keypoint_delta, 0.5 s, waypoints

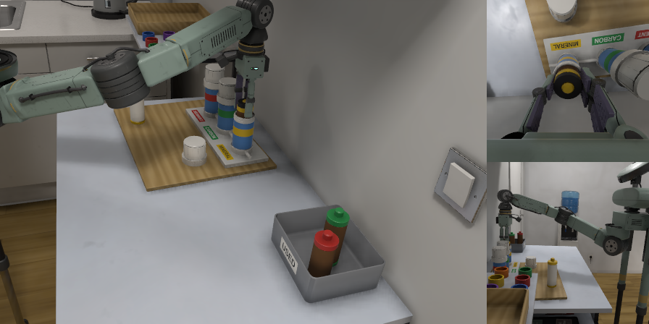R 45 493 1061, 0 100 0, -28 0 96, 43. Base. Camera 652, 4 53 85, 100 -8 0

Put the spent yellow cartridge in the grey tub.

R500490500497500510503500490 B500500500
